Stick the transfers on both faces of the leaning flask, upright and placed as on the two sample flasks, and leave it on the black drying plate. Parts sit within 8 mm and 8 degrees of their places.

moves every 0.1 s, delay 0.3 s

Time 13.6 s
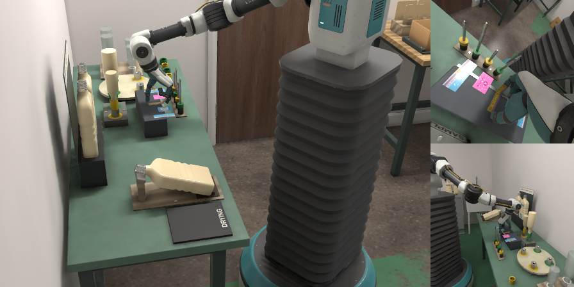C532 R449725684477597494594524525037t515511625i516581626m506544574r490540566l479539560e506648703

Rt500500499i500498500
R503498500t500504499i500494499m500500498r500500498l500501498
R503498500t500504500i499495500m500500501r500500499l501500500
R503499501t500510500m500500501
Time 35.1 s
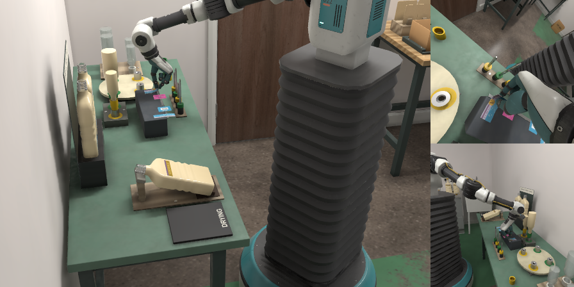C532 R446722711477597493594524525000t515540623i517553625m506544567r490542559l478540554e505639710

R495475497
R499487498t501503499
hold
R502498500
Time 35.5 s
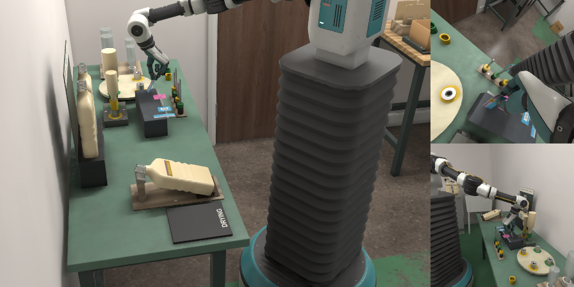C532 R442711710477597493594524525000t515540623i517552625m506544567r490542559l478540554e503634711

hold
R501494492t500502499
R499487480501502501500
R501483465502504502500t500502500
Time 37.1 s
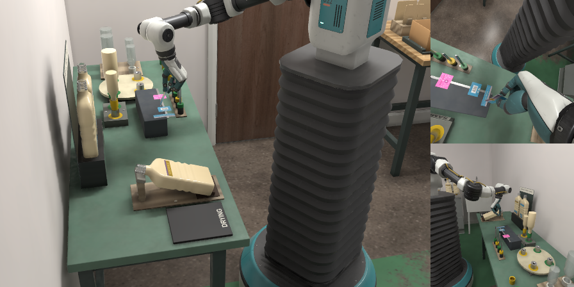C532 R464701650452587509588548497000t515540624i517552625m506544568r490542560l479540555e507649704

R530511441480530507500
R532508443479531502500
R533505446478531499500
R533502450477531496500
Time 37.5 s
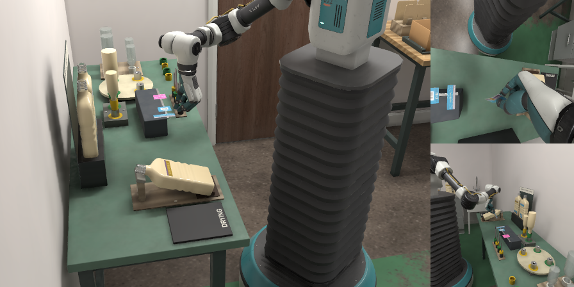C532 R474706625439579512568559457000t515540624i517552625m506544568r490542560l479540555e516667694

R533501453477531493500
R530500457478529491500t500503499
R527500460480526489500
R519503468484520491500
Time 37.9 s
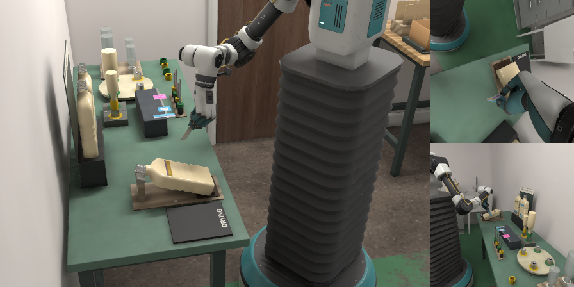C532 R488709602447584512539537416000t515540624i517552625m506544568r490542560l479540555e529680683

R511508478489514493500
R505509489494507496500
R502504496497502499500
hold
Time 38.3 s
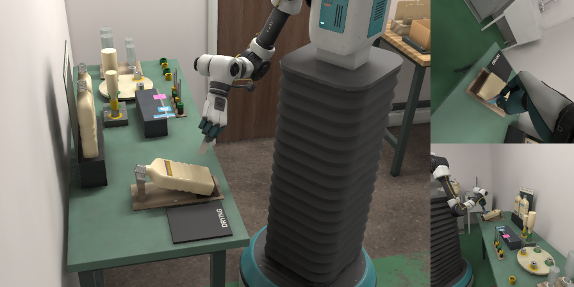C532 R498710587462592505510510401000t515540624i517552625m506544568r490542560l479540555e541686676

R500499500500500500500
hold
R499502499
R496507498
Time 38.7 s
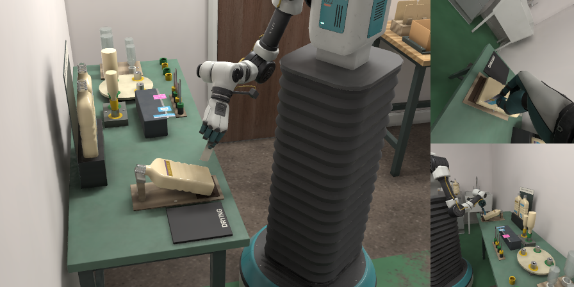C532 R498712585465593503507505400000t515540624i517552625m506544568r490542560l479540555e542686676

R495510495
R497510491
R499508490
R500507490
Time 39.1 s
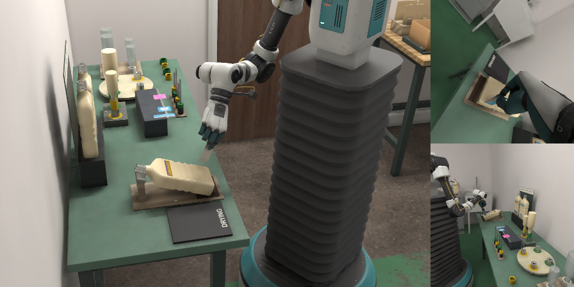C532 R497715585465594503506505400000t515540624i517552625m506544568r490542560l479540555e542686675

R501506488
R501507484498500500500
R500509482495499499500
R500511484493497498500
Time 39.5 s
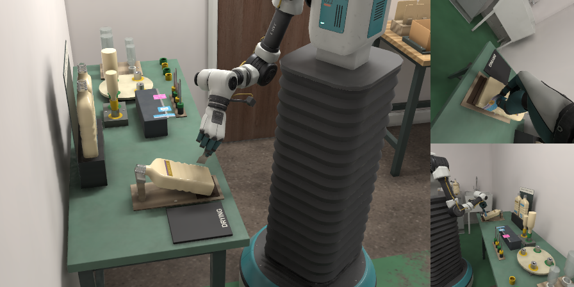C532 R496719581465594503507506400000t515540624i517552625m506544568r490542560l479540555e544688670

R499509489493497499500
R500504495
hold
hold
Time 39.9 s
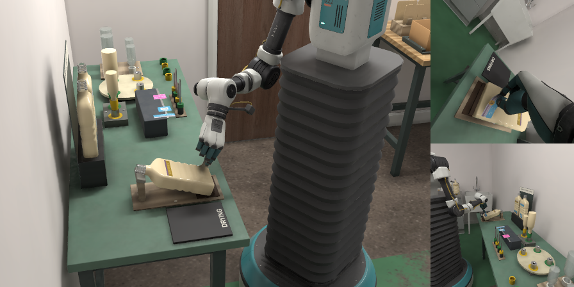C532 R496723574466594496509499400000t515540624i517552625m506544568r490542560l479540555e545688667

hold
hold
hold
R501500500
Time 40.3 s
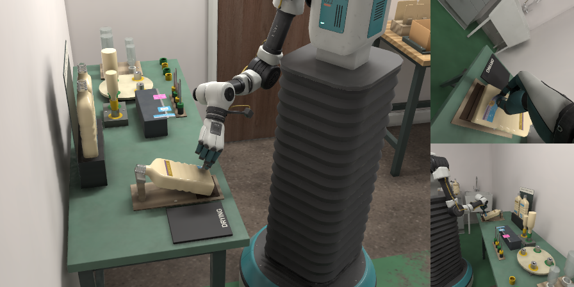C532 R496724573466594493510496401000t515540624i517552625m506544568r490542560l479540555e546688667

hold
hold
hold
R499505496496498499500
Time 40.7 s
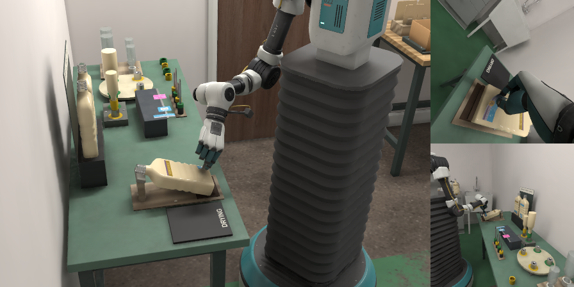C532 R496724573466594493510496401000t515540624i517552625m506544568r490542560l479540555e546688667

R497511494493497498500
R497512495494498498500
R498508496496499499500t501503499
R499506496496499499500
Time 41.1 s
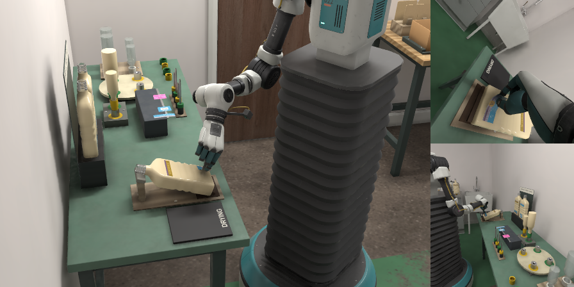C532 R495726572468594488512491401000t515540624i517552625m506544568r490542560l479540555e545688668

R498505497496499500500
R499503499
Rt500502500i500499500
Rt500501500
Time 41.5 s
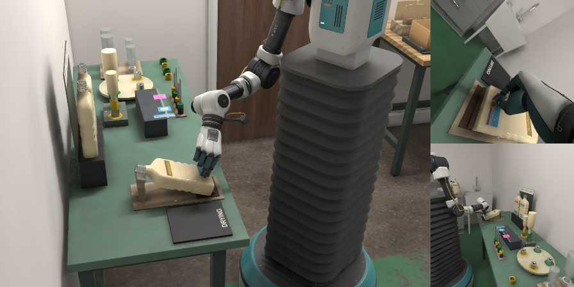C532 R494729570470593481513485402000t515539624i517552625m506544568r490542560l479540555e545688668

R499503499t500498500i500501500
Rt500497500i500502500
hold
hold
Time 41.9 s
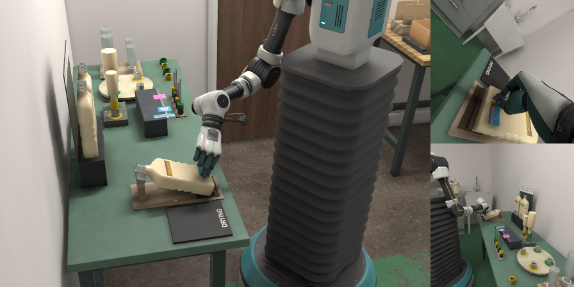C532 R494729570469593481513484402000t515540624i517553625m506544568r490542560l479540555e545688668

Rt500492501i499507500m500500501r500500501
R500502497t500490501i499509500m500500502r500500502l500500502
R500502495t500487502i498511500m500499503l500499502
R501501494t500482503i498514500m500499503r500500502l500499503
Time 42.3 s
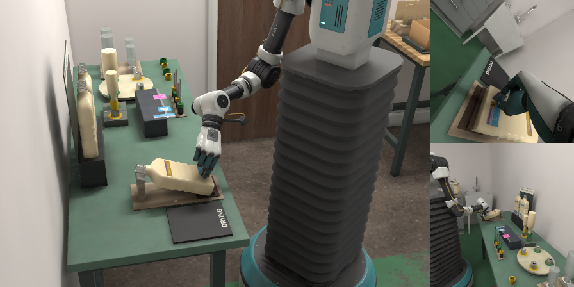C532 R494729570469593481513484402000t515539623i517555625m506544568r490542561l479540555e545688668

R501501493t500479502i498514500m500500503r499500502
R501502495t500478501i500507500l500500502
R500503496t500476501i500504501m500500502r500500502
R500503497t500477501i500503501m500500502l500500501
